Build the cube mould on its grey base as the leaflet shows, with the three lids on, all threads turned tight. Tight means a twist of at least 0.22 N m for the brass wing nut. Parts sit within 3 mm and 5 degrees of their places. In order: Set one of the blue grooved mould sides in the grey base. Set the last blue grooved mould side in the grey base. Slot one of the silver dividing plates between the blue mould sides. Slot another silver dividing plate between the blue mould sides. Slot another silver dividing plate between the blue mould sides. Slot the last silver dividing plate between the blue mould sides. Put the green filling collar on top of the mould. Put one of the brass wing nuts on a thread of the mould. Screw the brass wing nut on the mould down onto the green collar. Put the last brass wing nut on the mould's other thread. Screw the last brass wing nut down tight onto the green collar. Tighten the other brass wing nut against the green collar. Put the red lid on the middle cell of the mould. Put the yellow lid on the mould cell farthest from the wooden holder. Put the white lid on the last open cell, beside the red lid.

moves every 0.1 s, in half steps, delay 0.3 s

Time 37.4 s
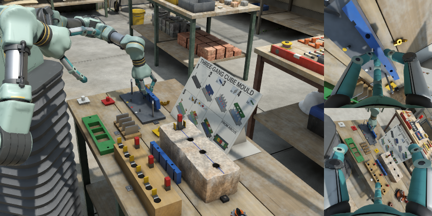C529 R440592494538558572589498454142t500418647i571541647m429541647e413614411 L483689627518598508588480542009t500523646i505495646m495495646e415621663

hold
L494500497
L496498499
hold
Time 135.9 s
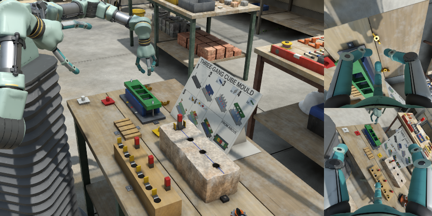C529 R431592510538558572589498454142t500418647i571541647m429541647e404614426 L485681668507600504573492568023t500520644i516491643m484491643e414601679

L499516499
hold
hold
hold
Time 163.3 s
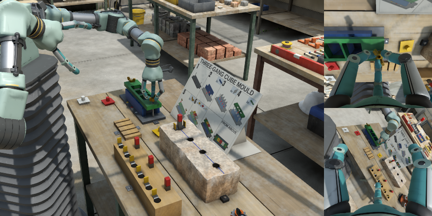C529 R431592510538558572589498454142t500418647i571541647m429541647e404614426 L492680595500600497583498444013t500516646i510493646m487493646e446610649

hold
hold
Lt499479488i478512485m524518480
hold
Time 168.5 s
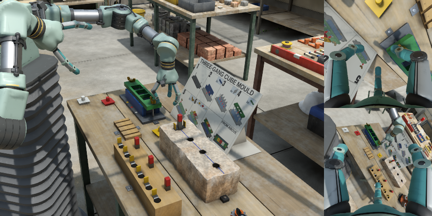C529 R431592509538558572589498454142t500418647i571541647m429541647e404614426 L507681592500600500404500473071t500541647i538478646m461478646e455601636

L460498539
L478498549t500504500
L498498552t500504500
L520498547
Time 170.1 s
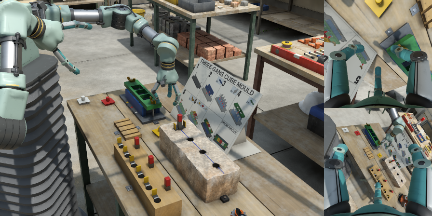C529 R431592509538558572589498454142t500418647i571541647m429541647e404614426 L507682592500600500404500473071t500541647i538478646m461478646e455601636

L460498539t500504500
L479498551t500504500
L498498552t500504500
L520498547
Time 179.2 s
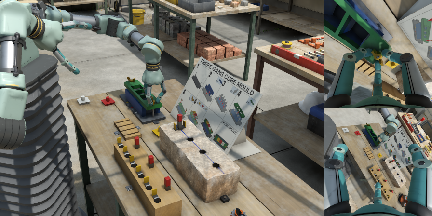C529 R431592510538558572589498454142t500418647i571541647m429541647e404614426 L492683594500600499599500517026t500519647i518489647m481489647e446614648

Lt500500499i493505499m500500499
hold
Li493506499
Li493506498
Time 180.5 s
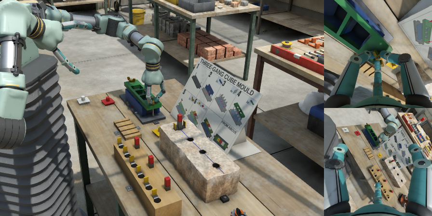C529 R431592510538558572589498454142t500418647i571541647m429541647e404614426 L492683595499600500598501517012t500514645i509493647m486491645e446614648

L499494496499592499500
L499494496497592500500
L499494496500582500500
L497494494500572500500
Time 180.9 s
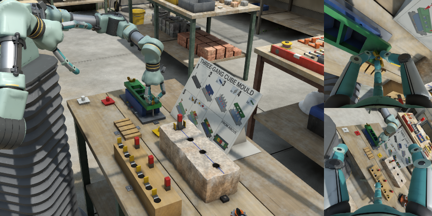C529 R431592510538558572589498454142t500418647i571541647m429541647e404614426 L492683595500600501599500489012t500514645i508493647m485491645e446613647

L496494496500568500500
L496494496499568499500
L496494496497568500500
L496494496499568501500
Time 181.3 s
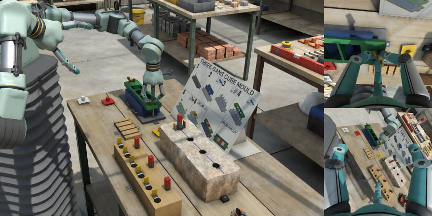C529 R431592510538558572589498454142t500418647i571541647m429541647e404614426 L492683595500600501584500445012t500514645i508493647m485492645e447610647

L494494497500566500500
L494494497500566500500
L494494497500566500500i466524465m534518473
L494494497499568501500
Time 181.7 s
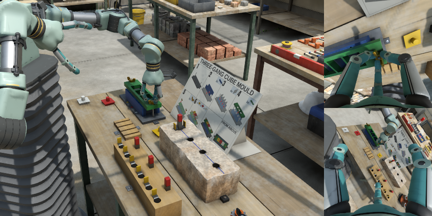C529 R431592510538558572589498454142t500418647i571541647m429541647e404614426 L493683595500600500557500418012t500514645i508493647m485492645e447609647

L493494498500568500500
L493494498500568500500
L493494498500566500500
L493494498499566501500
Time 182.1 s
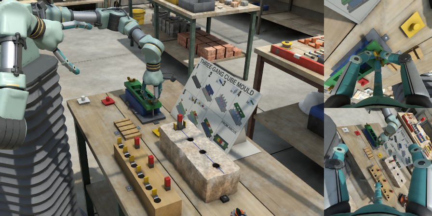C529 R431592510538558572589498454142t500418647i571541647m429541647e404614426 L493683594500600500522500402012t500514645i509493647m486492645e448607647

L492494500499566501500
L493494501501568501500
L493494501501568501500
L493494501501568501500
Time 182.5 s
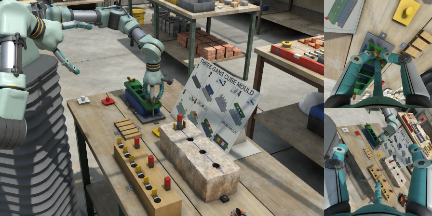C529 R431592509538558572589498454142t500418647i571541647m429541647e404614426 L493683594500600500484500401012t500514645i509493647m486492645e448605647

L491494503500566500500
L493494504500566500500
L493494504500566500500
L493494504501568501500
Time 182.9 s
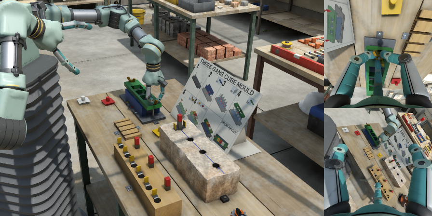C529 R431592509538558572589498454142t500418647i571541647m429541647e404614426 L493683594500600500448500415012t500514645i508493647m485492645e449603646

L493494504501566501500
L494494506501554501500i468527465m535516472
L493494507499538501500
L494496508500528500500t499472482i470529466m537513472
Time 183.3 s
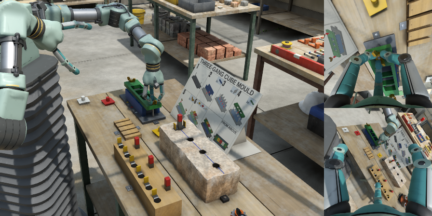C529 R431592509538558572589498454142t500418647i571541647m429541647e404614426 L493683593501600500420501440013t500514645i507491647m484494645e449602646

L496496507500524500500
L496496504500524500500t499472482i469531464m535512474
L494500503501522501500t500477484i466526464m530514476
L494502503501516501500i469525467m530514475
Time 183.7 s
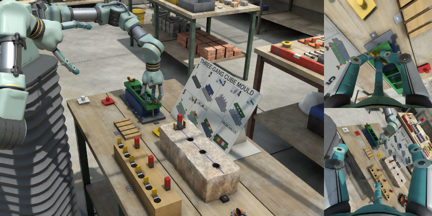C529 R431592509538558572589498454142t500418647i571541647m429541647e404614426 L492683594500600500408500460012t500514645i507489647m487495643e449601646

L494504503501508501500
L493504504
hold
hold
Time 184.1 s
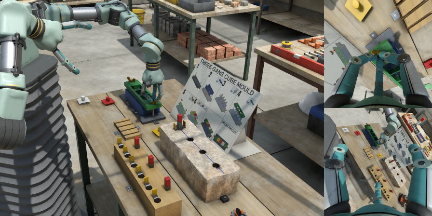C529 R431592509538558572589498454142t500418647i571541647m429541647e404614426 L493682594501600500404501471007t500512644i503491645m487498644e450600646

L497498500500500500500
hold
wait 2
L496500501501494501500t500475483i470524469m530513475
L493504504501490501500t500482488i477520477m524510482
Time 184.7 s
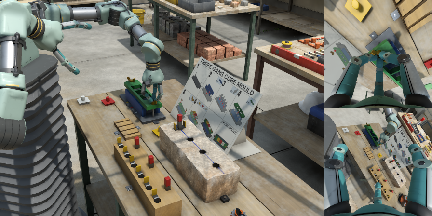C529 R431592509538558572589498454142t500418647i571541647m429541647e404614426 L493682594501600499404501471007t500512644i503491645m487498644e449600646

L493502504501488501500t500499497i498508493m507500495
L491502503501488501500t500515502i518496501m490490502
L493500501t500519503i523494503m485488503
L493494501t500521504i524491504m484487504
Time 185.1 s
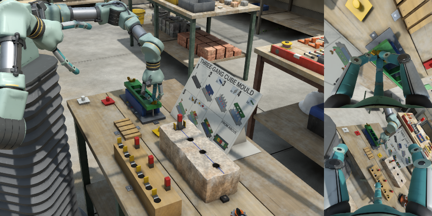C529 R431592509538558572589498454142t500418647i571541647m429541647e404614426 L493682594501600499405501468007t500512644i503491645m487498644e449600646

L497480497t500510501i522493503m492493502
L496464496t500502500i516497501m498497501
L497454497500496500500t500498500i508500500
L496458499500490500500i497502500
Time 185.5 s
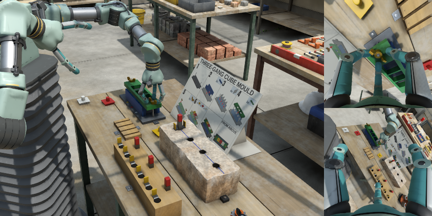C529 R431592510538558572589498454142t500418647i571541647m429541647e404614426 L492683595500600500407500464044t500531647i523483646m475486646e449600646

L497468500500474500500i493503500m500501500
L497480500500456500500i493503500
L499486501500432500500
L499490501500414500500
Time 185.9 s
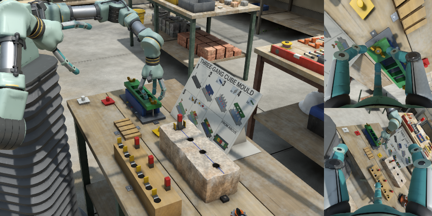C529 R431592509538558572589498454142t500418647i571541647m429541647e404614426 L492676594500600500408500461049t500531647i532483647m474484647e449597647

L497492500500400500500i499500500
L497492500500394500500
L497492500500390500500
L499492499500390500500
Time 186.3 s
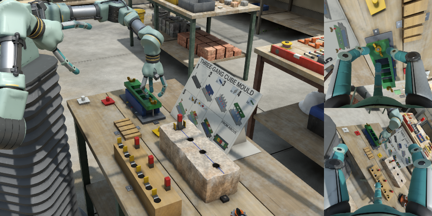C529 R431592510538558572589498454142t500418647i571541647m429541647e404614426 L492674594500600500430500429045t500530647i527485647m473485647e449597648

L497492500501390499500
L499492499501390499500
L496492499501390499500
L496492499500390500500
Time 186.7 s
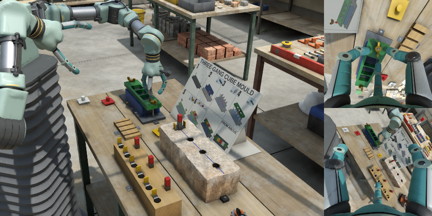C529 R431592510538558572589498454142t500418647i571541647m429541647e404614426 L492673594500600500486500401045t500530647i526485647m473485647e448599648

L497492500500390500500
L497492500500390500500
L497492500501390499500
L497492500501390499500
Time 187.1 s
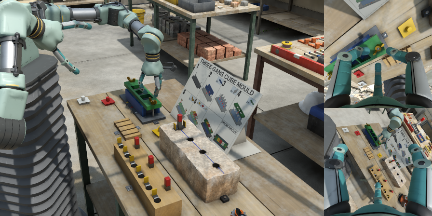C529 R431592509538558572589498454142t500418647i571541647m429541647e404614426 L492672594500600500548500412045t500530647i526485647m473485647e448601648

L497492497501390499500
L497492497500392500500
L496492499500400500500
L497490500500410500500
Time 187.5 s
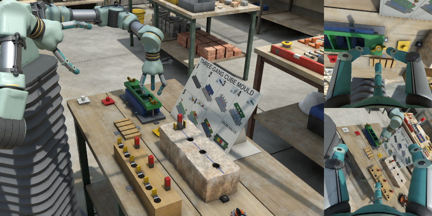C529 R431592510538558572589498454142t500418647i571541647m429541647e404614426 L492671594500600501591500458045t500530647i526485647m473485647e447604649

L497490500501426499500
L497492500501442499500
L499506499501464499500
L499516499500480500500
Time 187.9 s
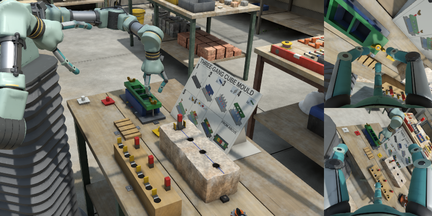C529 R431592509538558572589498454142t500418647i571541647m429541647e404614426 L492671594500600500599500514045t500530647i526485647m473485647e447606648

L497520500
L497512500
hold
hold
